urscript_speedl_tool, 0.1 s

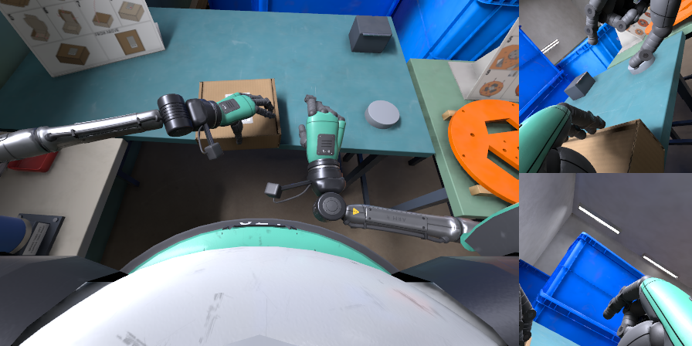R 106 366 303, -6 50 86, 6 -86 51, 33, tips 15 13 125, 15 80 125, 7 44 74, -10 40 66, -22 39 60. L -12 449 329, 31 93 20, -78 37 -51, 96, tips 17 13 123, 21 -105 125, 4 -107 125, -12 -107 121, -28 -105 102. Base. Head 0 63. Camera 534, 0 92 39, 100 0 0

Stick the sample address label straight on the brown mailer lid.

speedl(in_tool([0.000, 0.000, 0.000, 0.00, 0.00, 0.00]), a=5) # right
rq_move(167) # right
set_thumb([0.000, 0.000, 0.000]) # right
set_index([0.000, 0.000, 0.000]) # right
set_middle([0.000, 0.000, 0.000]) # right
set_ring([0.000, 0.000, 0.000]) # right
set_little([0.000, 0.000, 0.000]) # right
speedl(in_tool([-0.083, -0.042, 0.018, 0.00, 0.00, 0.00]), a=5) # left
rq_move(0) # left
set_thumb([0.000, 0.000, 0.000]) # left
set_index([0.000, 0.000, 0.000]) # left
set_middle([0.000, 0.000, 0.000]) # left
set_ring([0.000, 0.000, 0.000]) # left
set_little([0.000, 0.000, 0.000]) # left
set_base([0.000, 0.000, 0.00])
set_head([0.00, 0.00])
